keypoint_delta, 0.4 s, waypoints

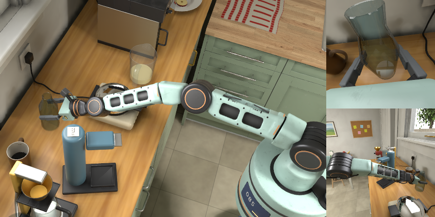R -282 1375 1028, -90 41 18, 19 0 98, 71. Camera 1469, 10 78 61, 99 -13 0

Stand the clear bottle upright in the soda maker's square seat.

R506483497501501506499501494
